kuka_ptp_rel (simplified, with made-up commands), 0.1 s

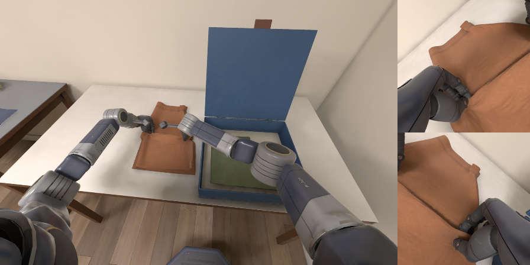R joints -14 66 -77 38 35 -52 61, 633 121 818, 0 9 -100, 100 9 1, 3, tips 17 32 124, 21 49 125, 5 52 124, -13 48 121, -28 88 110. L joints 46 56 -68 56 61 -50 -10, 644 307 819, -1 -9 -100, -98 19 -1, 0, tips 14 -51 119, 23 -57 126, 3 -55 125, -13 -50 122, -28 -51 109. Torso joints 584. Base. Head 5 48. Camera 111 8 1443, 66 6 -75, 9 -100 0

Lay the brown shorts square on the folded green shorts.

R: GRIP(0.0)
R: SET_thumb({thumb_x 0.0, thumb_y 1.7, thumb_z 0.1})
